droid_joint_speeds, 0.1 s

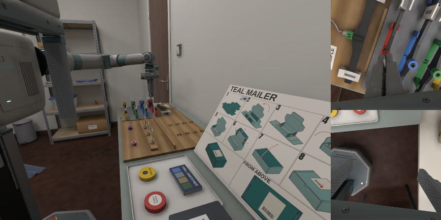R joints -17 128 20 120 122 -72 37, 456 -392 277, 0 0 -100, 0 -100 0, 128. L joints 89 71 -86 94 -90 93 155, 567 535 129, 0 0 -100, -74 -68 0, 3. Torso joints 706. Base. Camera 612 -589 352, 5 96 -29, 100 -6 -3

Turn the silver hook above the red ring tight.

[0.02, 0.01, -0.01, -0.01, 0.03, -0.01, -0.02, 0.00, 0.12, 0.03, -0.16, 0.06, 0.04, -0.05, -1.80, 1.00, -0.010, 0.000, 0.000, 0.00]
